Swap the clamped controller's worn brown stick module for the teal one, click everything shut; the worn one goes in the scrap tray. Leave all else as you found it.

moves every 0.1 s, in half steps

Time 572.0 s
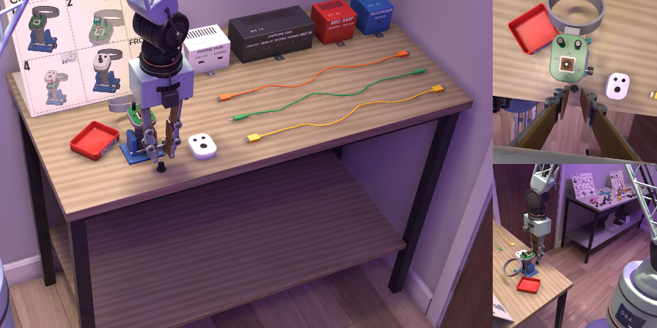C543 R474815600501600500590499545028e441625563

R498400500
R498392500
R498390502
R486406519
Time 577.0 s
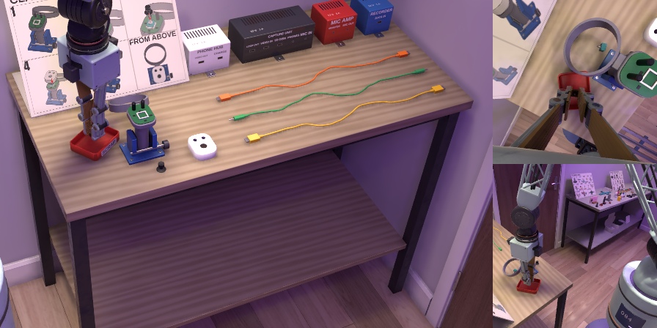C543 R433820617500600500575500434016e415624579

R500532498
R500526500
R500518500
R500508500
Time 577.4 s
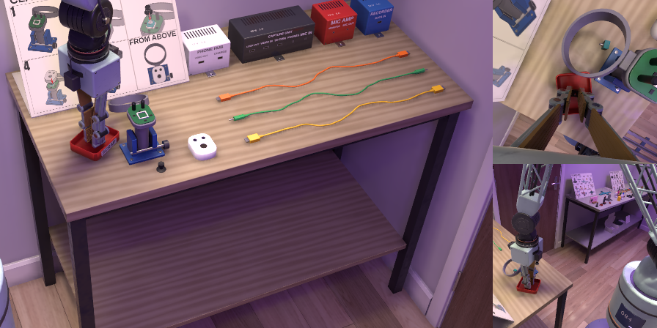C543 R433825617500600500575500434016e417628583

hold
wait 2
R500500500500500500512
hold
hold
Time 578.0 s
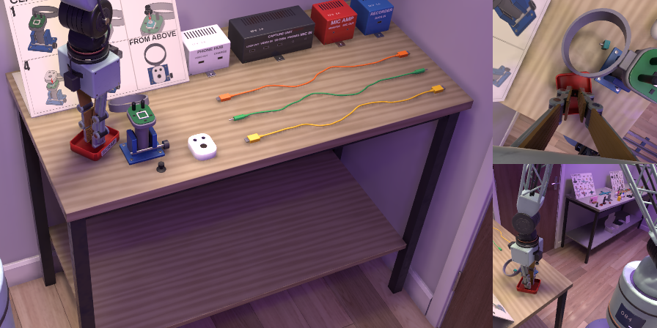C543 R433825617500600500575500434016e417628583

hold
hold
hold
R500494500
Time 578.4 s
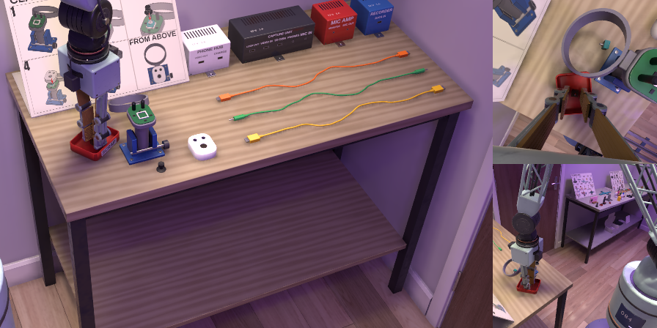C543 R433825617500600500575500434028e417628583

R500480500
R500456500
R500428500
R500406500
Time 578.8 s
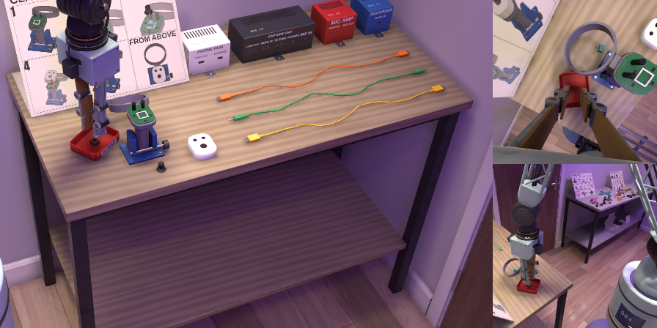C543 R433814617500600501575500434028e414622576

R500392500
R508392505496502504500
R523398514491502507500
R549424531485502515500
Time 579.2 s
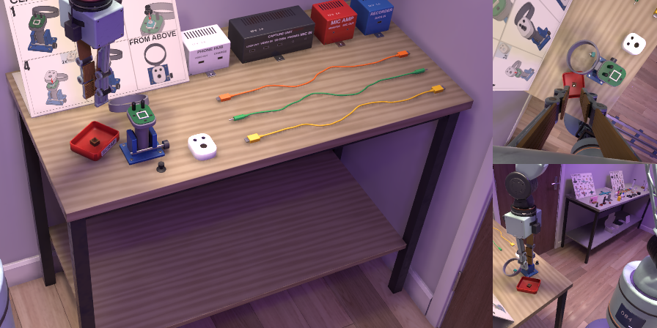C543 R436791619497600498575501434028e408611560

R574462545476504522500
R587496556471504527503
R585510554471504527500
R580514550474504524500
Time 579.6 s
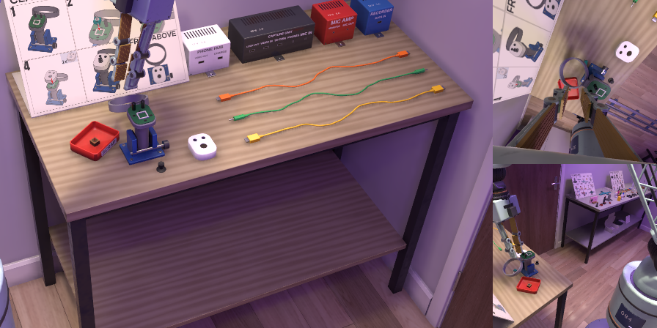C543 R451788629481596482573501432031e424623573

R576516547478504520500
R572516545478504520500
R567516538480504520500
R557526535480504520500
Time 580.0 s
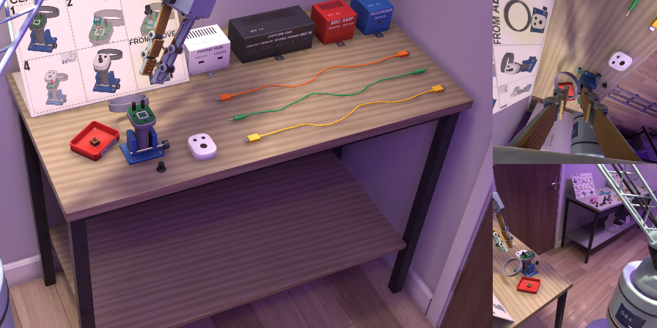C543 R466790638466588467571501429031e442644588

R549534531480504518500
R538544526480502520500
R527558517480502520500
R519570510478500522500
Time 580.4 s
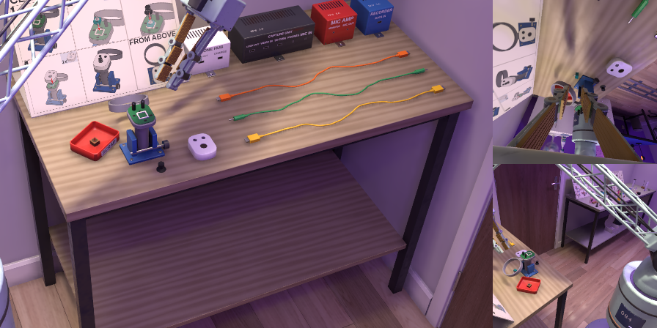C543 R475800644452575454569500428031e455669601

R510576503478500522500
R502584500480500522500
R493578493480500522500
R485566487482500520500
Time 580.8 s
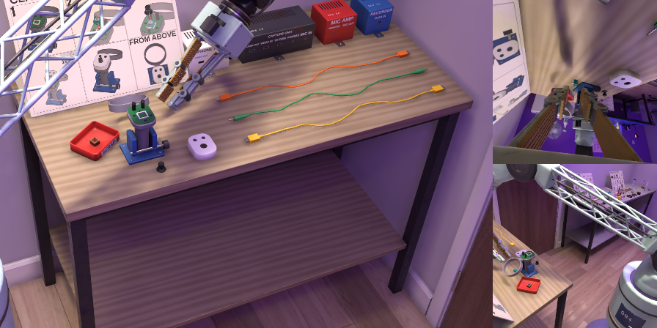C543 R476816644442560444569500428031e465697611

R480548482484500517500
R480530480489502513500
R487518487491502509500
R493506493
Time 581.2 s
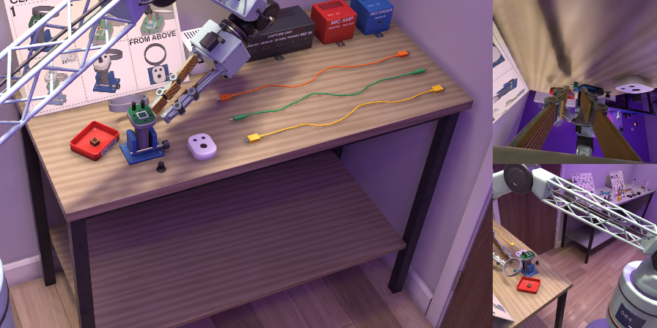C543 R472821641437550440569500428031e467710614

hold
hold
hold
hold
R493506491500498500491
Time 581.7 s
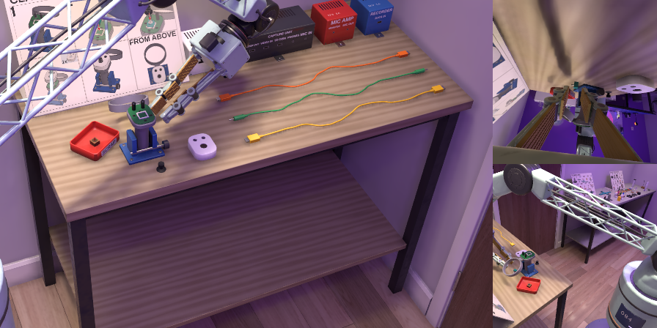C543 R472821641437550440569500428031e467711614

R487512485
R482516480
R482516480
R483512484
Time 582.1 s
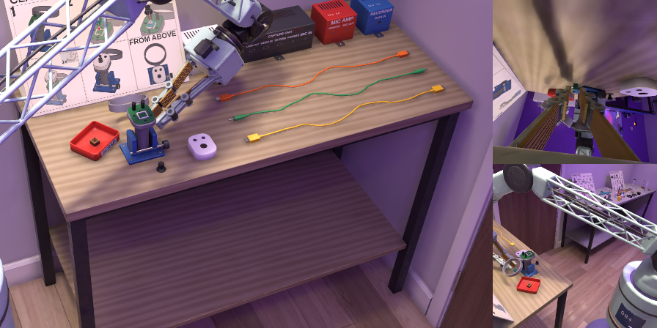C543 R469824637437549440569500428022e467708614

R489508489
R493506493
R493506493
R494504495
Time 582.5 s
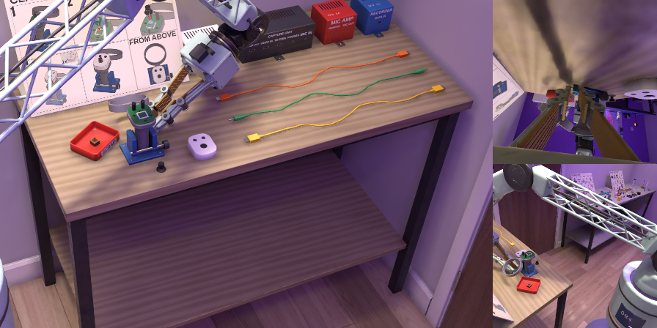C543 R466826635438550440570500428022e466707614

hold
hold
R500500500500500500478
hold
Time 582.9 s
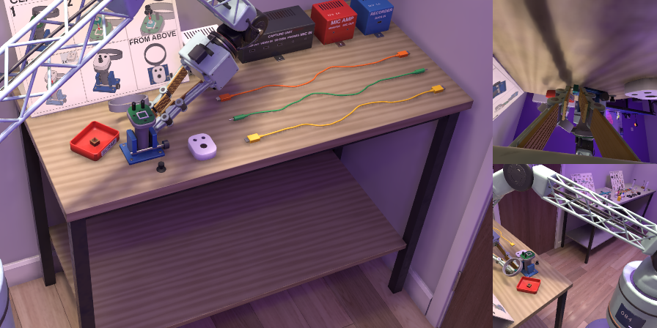C543 R466826635438550440570500428019e466706614

hold
hold
hold
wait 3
R506498505
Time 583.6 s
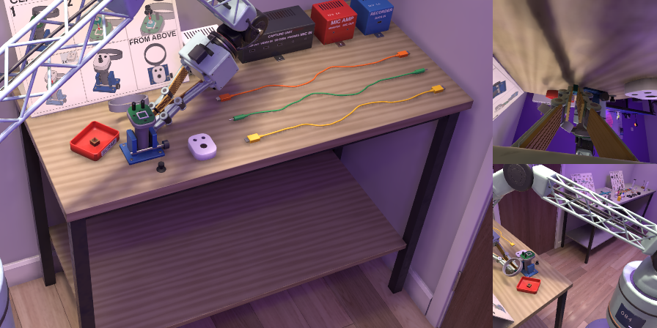C543 R466826635438550440570500428011e466706614

R509492509
R519486516
R524482522500504500500
R528486519500514500500
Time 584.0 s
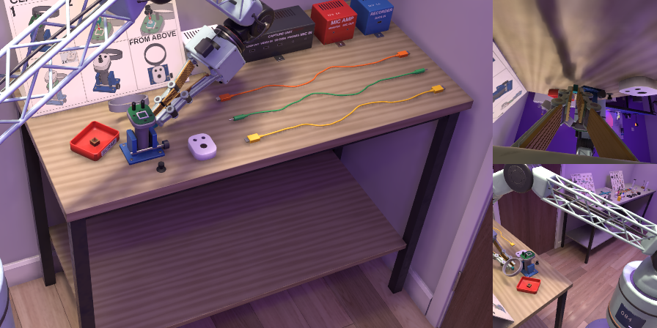C543 R470823639437550441568499427011e467708614

R527492511500526502500
R528496507502536502500
R528500505502540502500
R526500502502540500500
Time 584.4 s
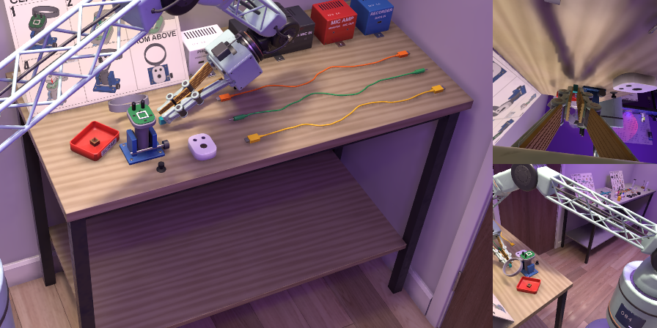C543 R476822640425550457549500413011e476709607

R526500502502540500500
R526500502502540500500
R526500502502538500500
R524500502500534500500
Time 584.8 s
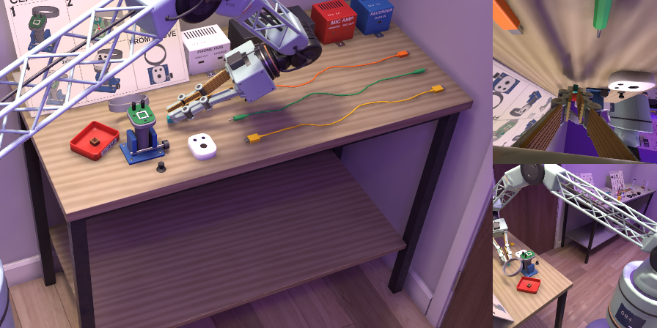C543 R481822640416550479524500403011e485706597

R520502502500530498500
R514508501502520498500
R508514501502512498500
R504518500
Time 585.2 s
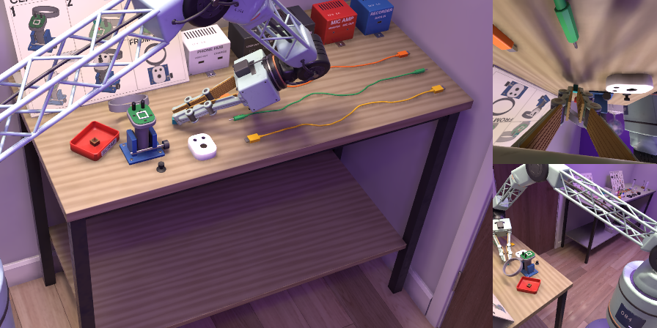C543 R484825641414550490511500401011e490704591

R500514498
hold
R500502500
hold
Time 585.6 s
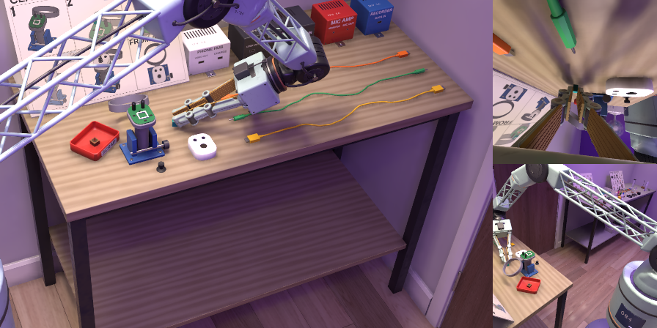C543 R484826641414550490511500401011e490705591

hold
R500500500500500500512
hold
hold
hold
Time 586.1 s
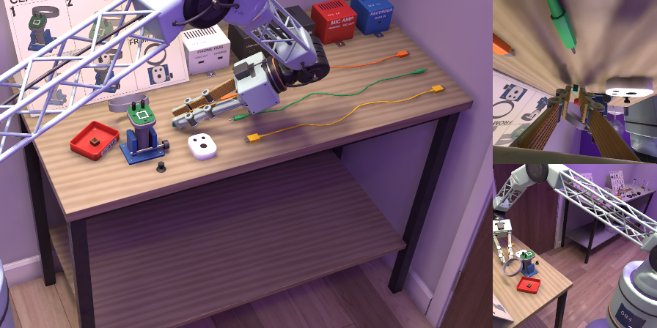C543 R484826641414550490511500401023e490705591

hold
hold
R504496500
R514490501
R516476501498500500500
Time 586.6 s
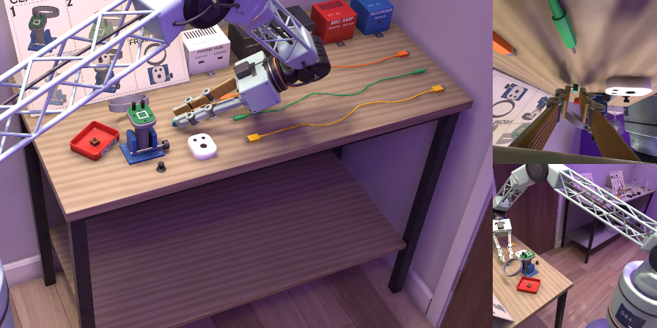C543 R485825641414550490511500401023e490705590

R512458501494502497500
R504458502483510484500
R496474504469520469500
R490490503458528458503
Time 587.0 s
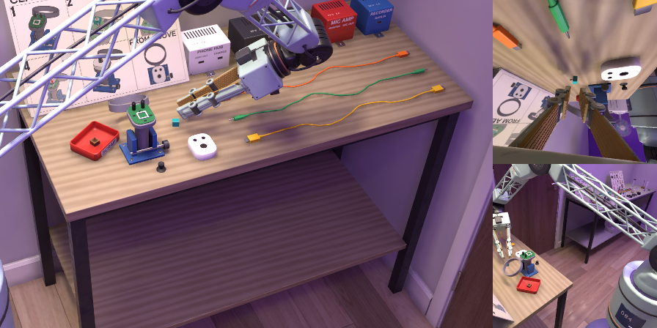C543 R486818641417556490505491401023e486694589

R492498503456532454500
R492498503458536452504
R492496503463538448500
R490496503467542447500
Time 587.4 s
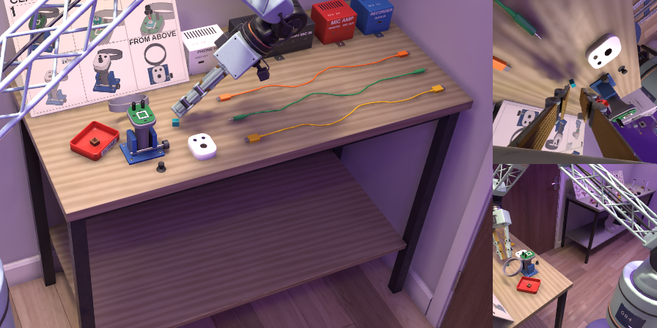C543 R484818642439578488468462413027e473674589

R489494505471544447500
R491496505475546449503
R489496505481548450500
R489496505486550453500
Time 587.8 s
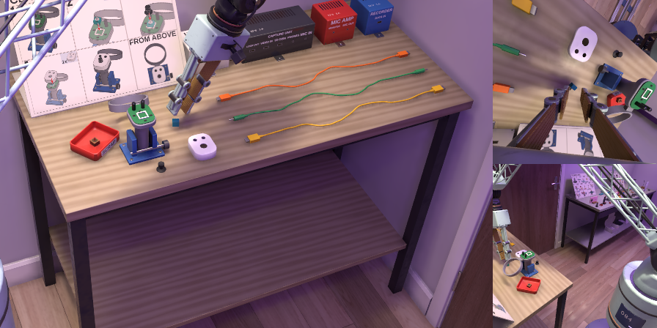C543 R482818642465593489428466440030e458656588

R489494505494548455500
R492496503498548460503
R490496503503548464500
R489496505507544469500
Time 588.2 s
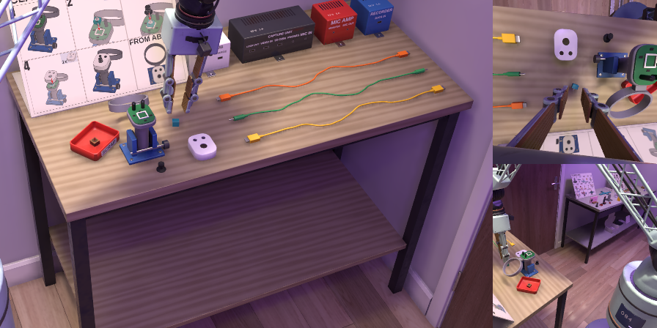C543 R480817643489599495405488472033e444643585

R492496503506532478500
R494498501505520486500
R498502500503510494500
R500498500
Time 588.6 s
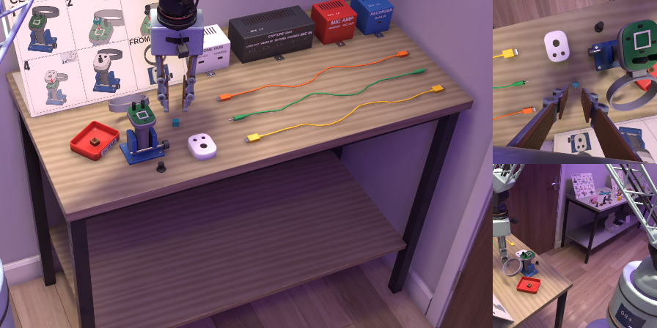C543 R479817644500600500401500489033e438638584

hold
hold
R500514500
R500528500500500500495
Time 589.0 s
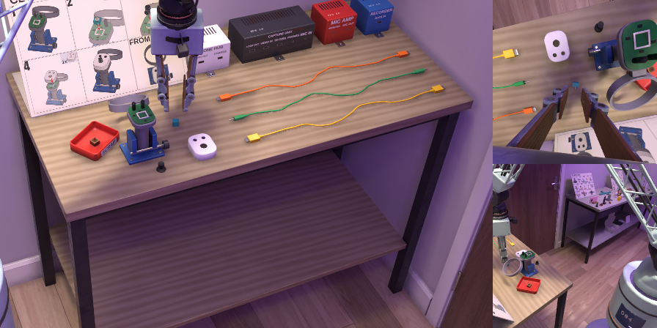C543 R479817644500600500401500489033e438639584

R502540500
R502542500
R500536500
R500524500
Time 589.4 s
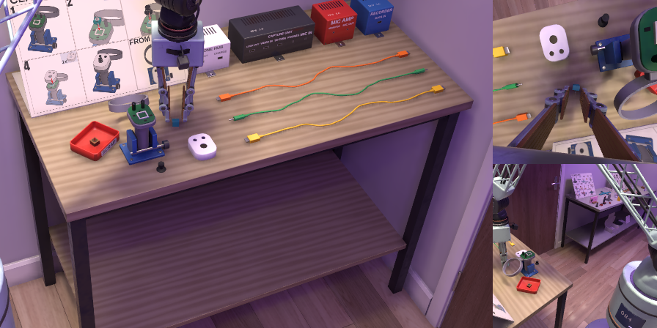C543 R479826644500600500401500489028e441644588

R500510498
hold
hold
R500500502500498500472
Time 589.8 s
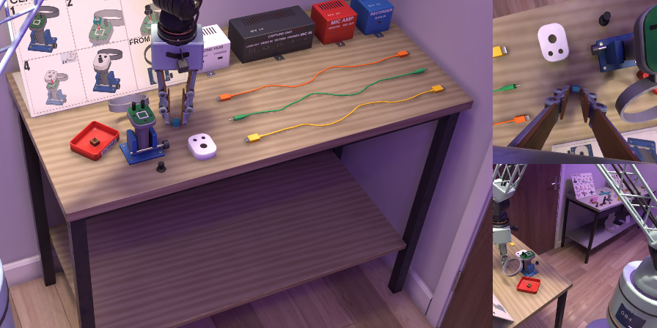C543 R479827644500600500401500489028e442645589

hold
R500500500
hold
hold
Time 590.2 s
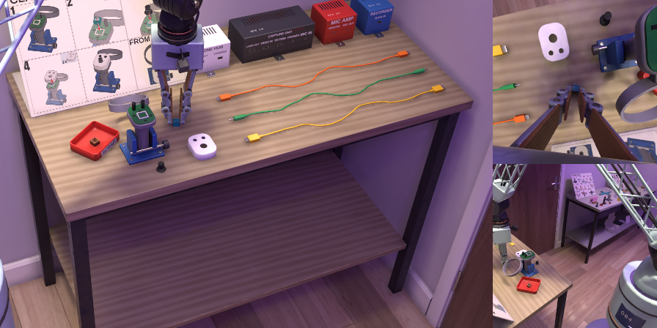C543 R479827644500600500401500488016e442645589

hold
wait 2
R500488500
R500472500
R498446500
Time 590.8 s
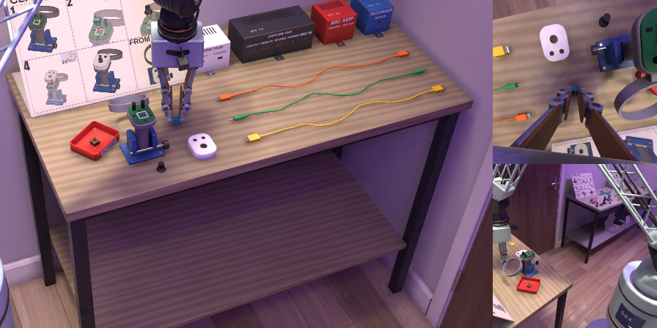C543 R479824644500600500401500488016e441643587

R500426500
R498408496500498504500
R497400490499496510500
R494398479500492520500
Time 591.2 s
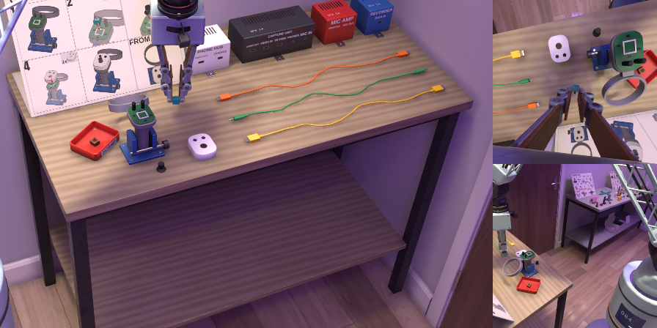C543 R479806643498600501401499487016e436632578

R491404471505486529500
R489428465513482537500
R486450458518480544500
R486470457524480546500
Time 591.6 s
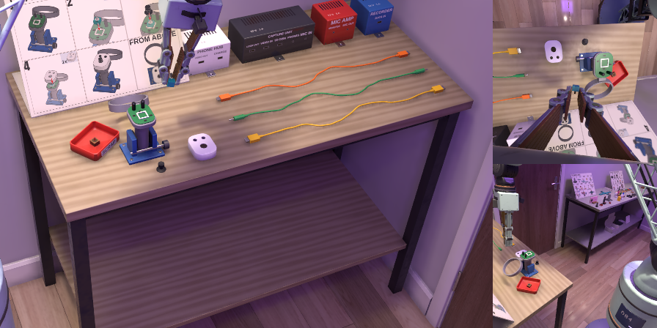C543 R476790635477597507406480474016e440626565

R486484457532480547500
R486494457538482546500
R488502457544486542500
R486500457550488541500
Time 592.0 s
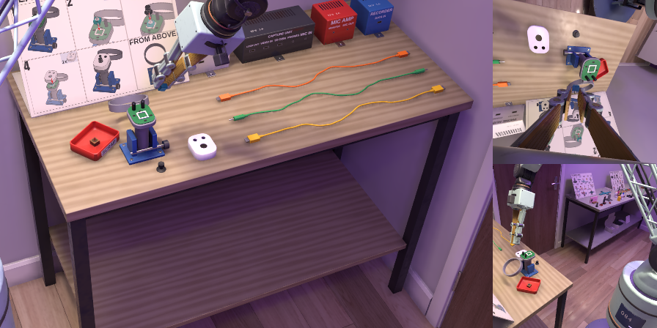C543 R473787626448582525419463454016e456630555

R488500457555492537500
R488502457557498533500
R488502457559504530500
R488500457564512524500
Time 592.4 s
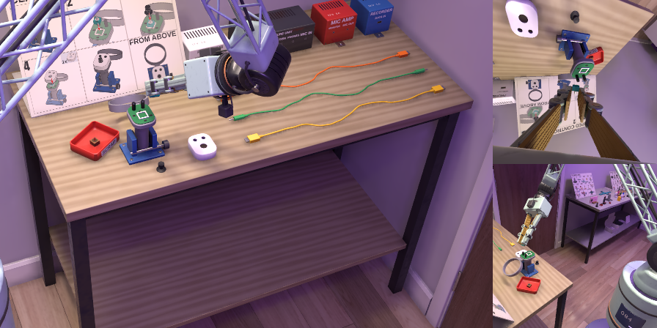C543 R470787617433553552428469438016e475640545

R490500457564518520500
R490500457563524514500
R490500457559530510500
R487512467552532505500
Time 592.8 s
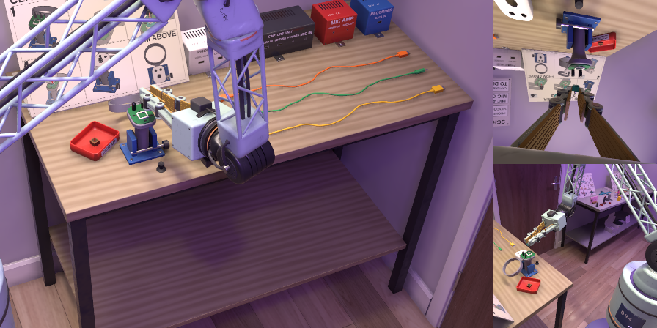C543 R468787609439522576421488440016e496656534

R483532486540532502500
R481546506526520502500
R485542515512508501500
R491530513
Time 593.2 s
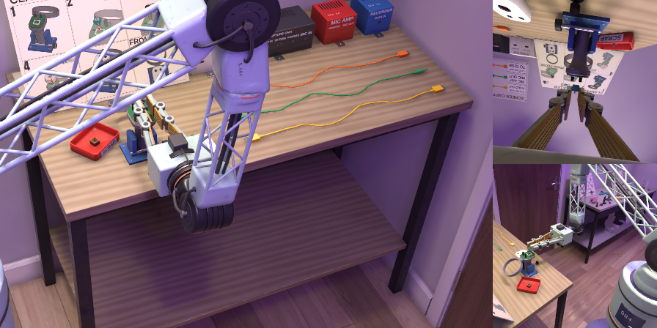C543 R464794608456499590410500456016e509677535

R495516508
R500508502
hold
hold
